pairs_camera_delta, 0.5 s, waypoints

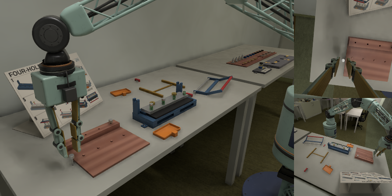R -238 149 714, 0 92 39, 71 -27 65, 30. Base. Camera 486, 0 -92 -39

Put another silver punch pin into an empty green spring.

position x=+0 y=+18 z=+8 rotation rx=+0.0 ry=-0.5 rz=-0.2 grip=-19 | base forward=+0 left=+0 turn_left=+0.0
